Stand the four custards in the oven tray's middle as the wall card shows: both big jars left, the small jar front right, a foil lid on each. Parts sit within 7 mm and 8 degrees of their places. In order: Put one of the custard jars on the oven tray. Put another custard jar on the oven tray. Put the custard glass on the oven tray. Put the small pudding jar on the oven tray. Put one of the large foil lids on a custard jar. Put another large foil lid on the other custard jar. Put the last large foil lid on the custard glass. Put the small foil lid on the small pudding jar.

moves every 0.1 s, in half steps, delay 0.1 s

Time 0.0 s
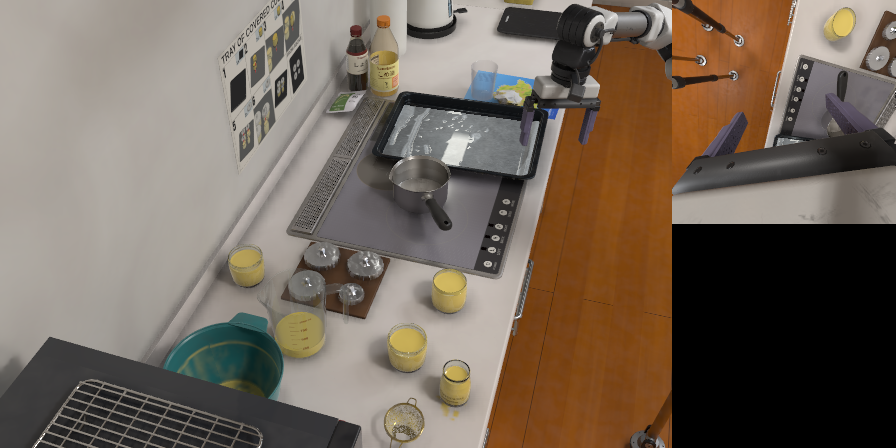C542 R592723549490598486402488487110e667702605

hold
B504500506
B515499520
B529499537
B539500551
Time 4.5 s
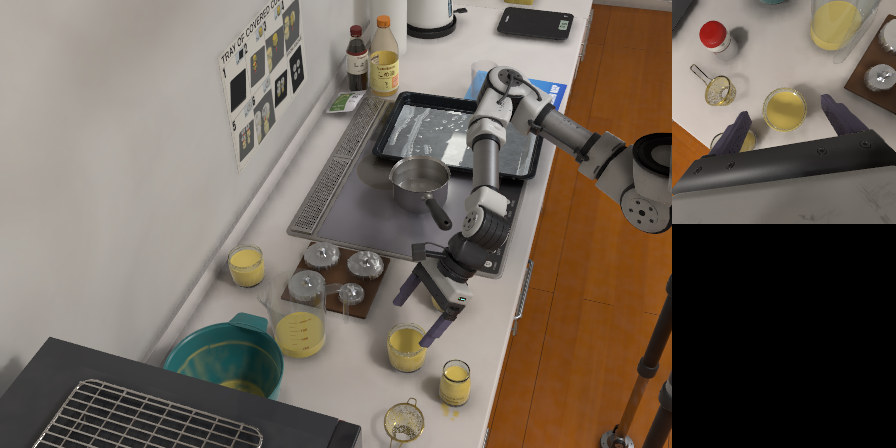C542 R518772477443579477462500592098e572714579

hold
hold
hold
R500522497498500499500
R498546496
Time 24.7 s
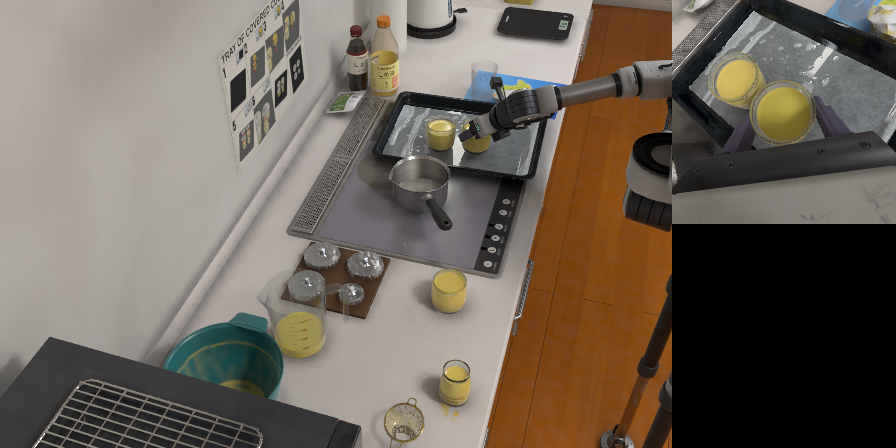C542 R570783642467573560588500548074e679725602

Re499506502
hold
hold
R501502498
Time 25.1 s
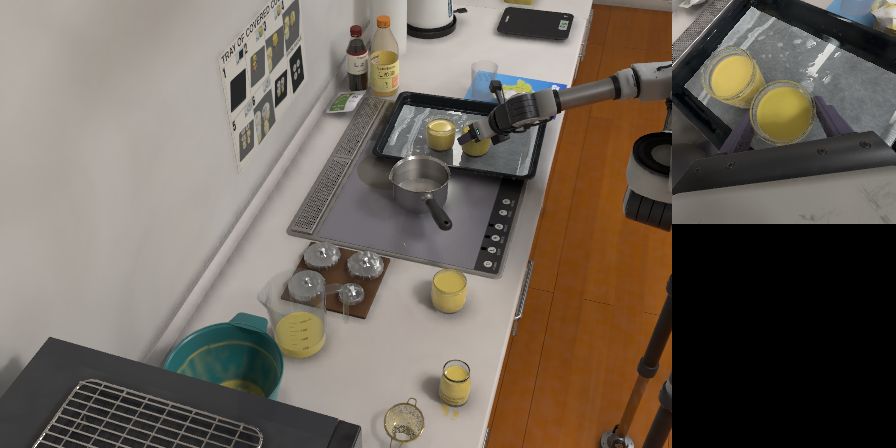C542 R570785642467573560588500548088e679725603

hold
hold
hold
hold
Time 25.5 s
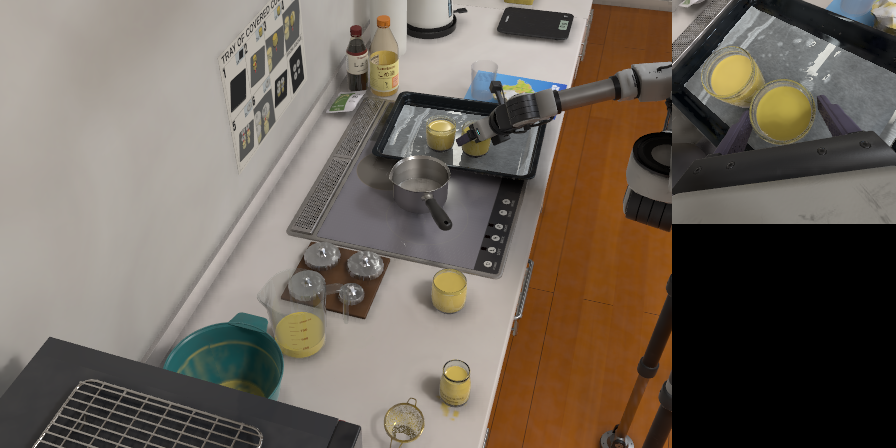C542 R570785641467573560588500548088e679726602

hold
hold
hold
R500478500
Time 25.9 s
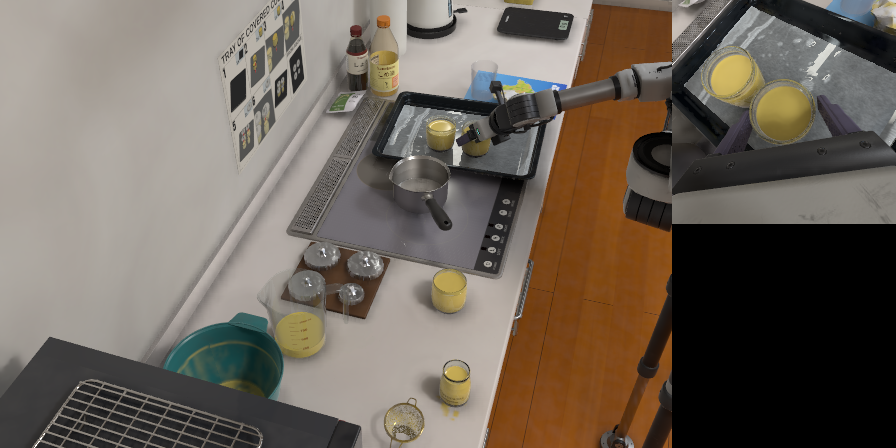C542 R570785641467573560588500548088e679726602

R498454499
R495430494500498500500
R489418482498494499504
R473430453498484499500e494454491
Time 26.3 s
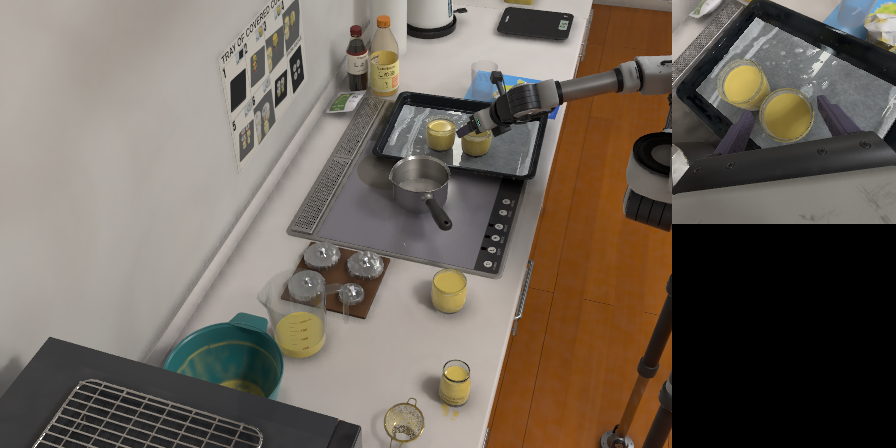C542 R569773640466573560587500549088e679718601

R458456425500474497500e490468497
R455480413500466497500e487484501
R456492414500464497500e488492503
R460496419501462498500e492498504
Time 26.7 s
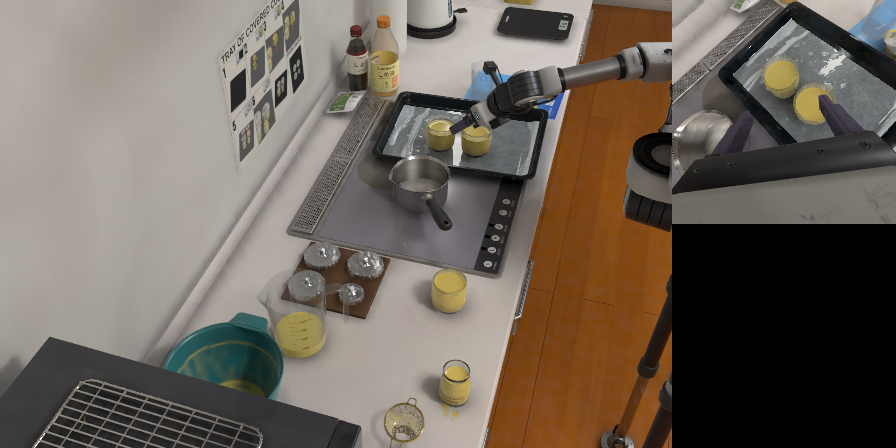C542 R561765624456574551575499566092e676713601

R464498424500462500500
R469498428498462499500
R473498428500462497500
R476498431500462497500
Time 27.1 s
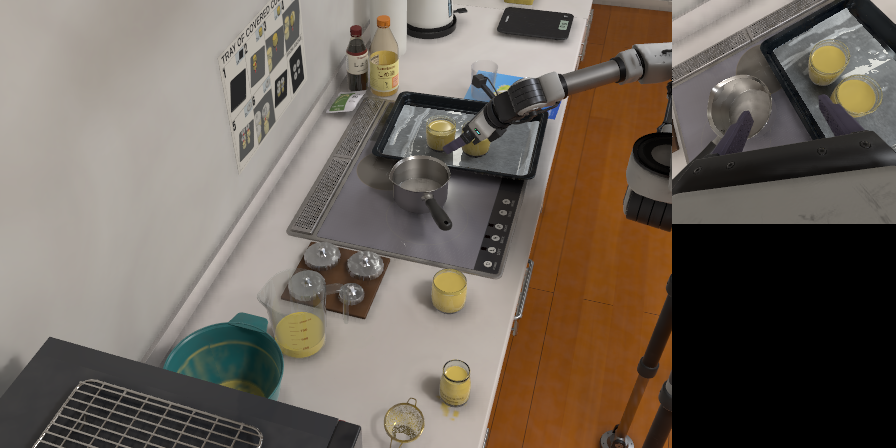C542 R553764608444574537554498584092e675714602

R477498434500464497500
R478500435500464497500
R481500434500462497500
R483500435500462497500
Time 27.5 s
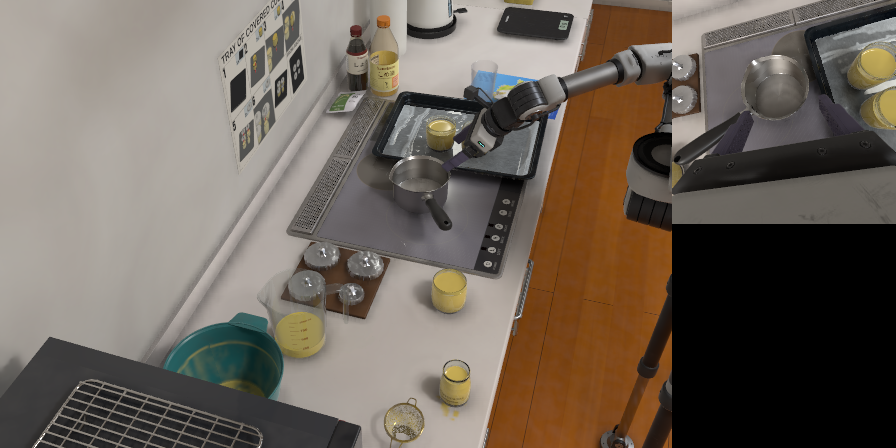C542 R548764593438575521528496596092e672715603

R484500434497462498500
R485500435497462498500
R487500436500462497500
R490500436500464497500
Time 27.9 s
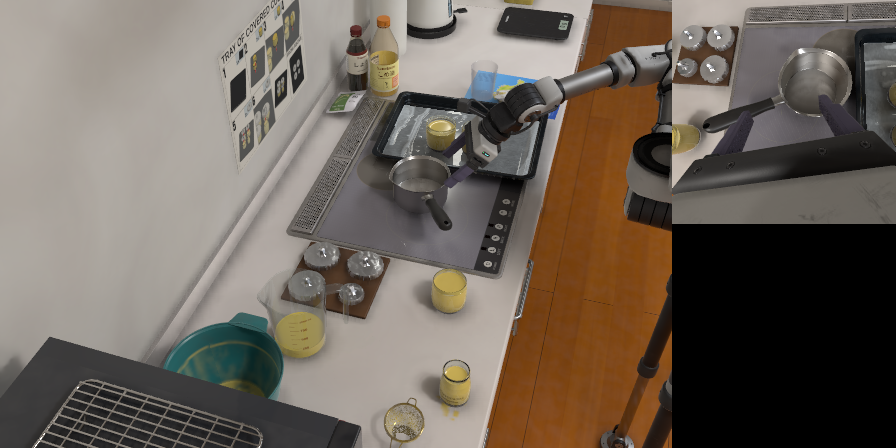C542 R545764579436577502500497600092e668717605

R489500433500464497500
R491500434500462497500
R492500433500462497500
R495500432500462497500
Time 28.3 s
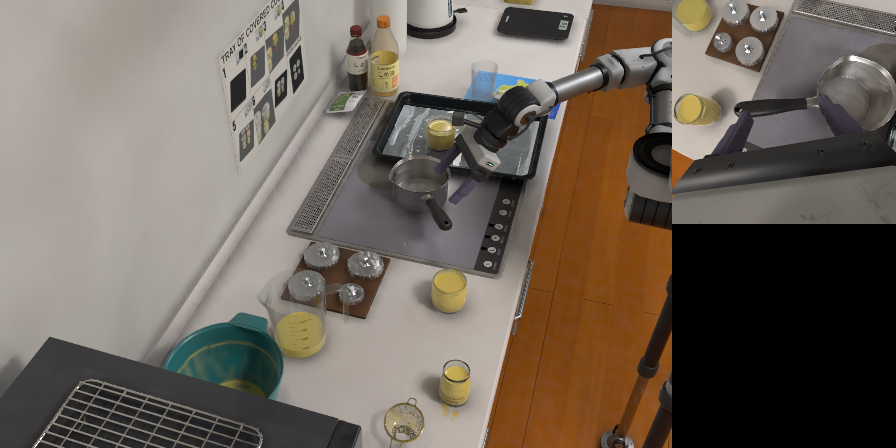C542 R542764564439578484472497596092e661720608

R496500430500462497500
R497502429498464499500
R500502426498464499500
R500504421500462497500
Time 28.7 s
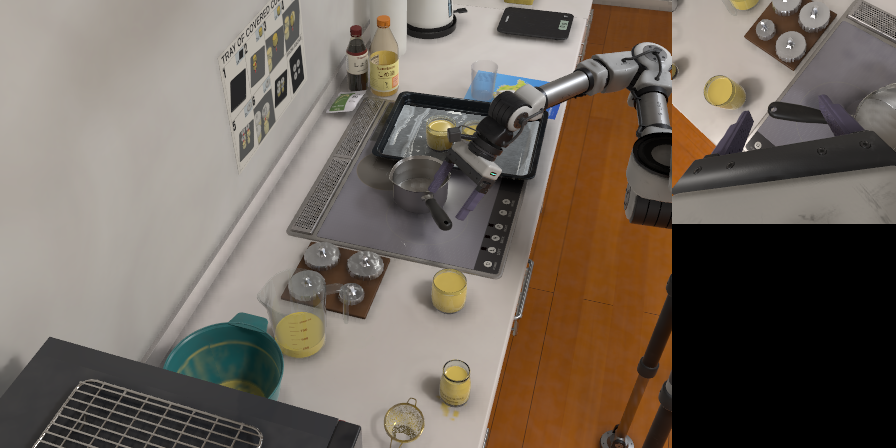C542 R541764549447579468446498584092e650724611

R500508418500462497500
R502518412500464497500
R507528409500464497500
R508536414500470497500
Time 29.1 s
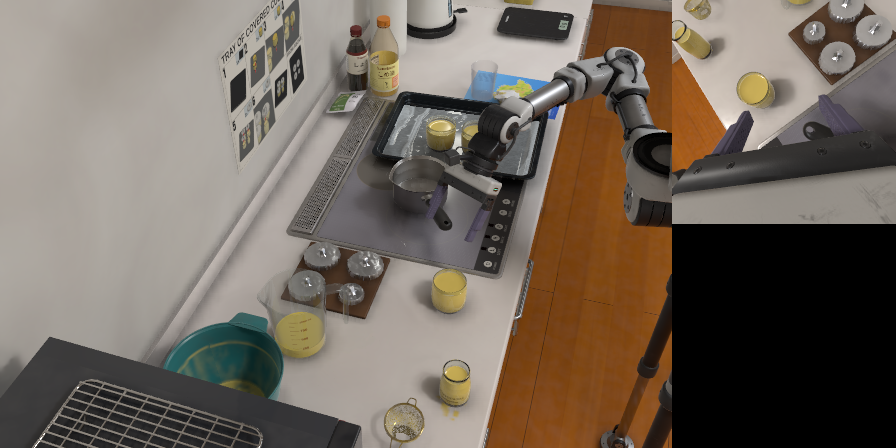C542 R542767530460580455425499566092e634726612

R506540428498476499500
R506532448500484500500
R505522466500492500500
R503510482500496500500
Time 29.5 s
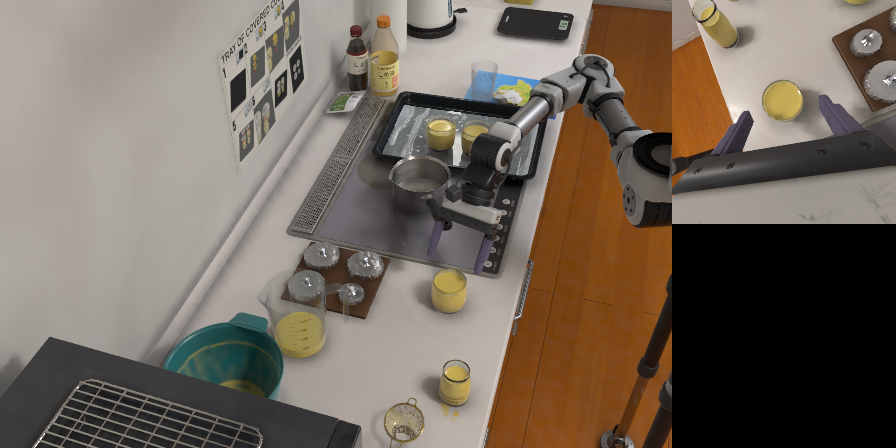C542 R543774516468580449415500553092e623728611

hold
R500500500
hold
hold
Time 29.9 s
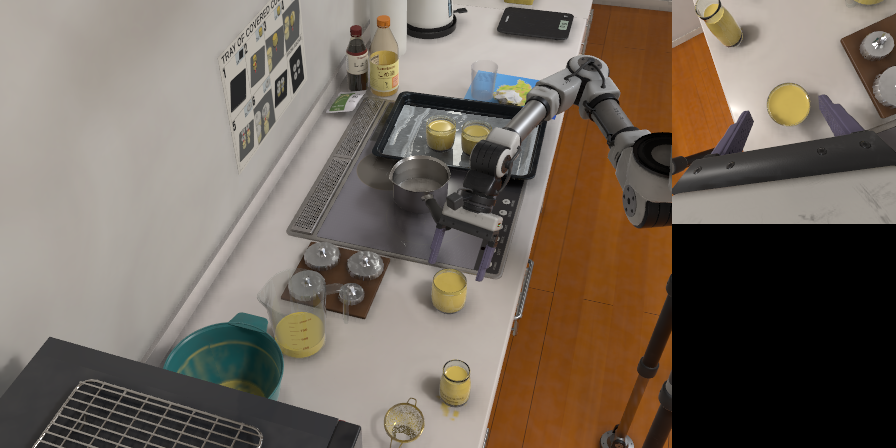C542 R543775514469580449415500552092e623729611

R491514496
R483530490
R485542487
R491546489
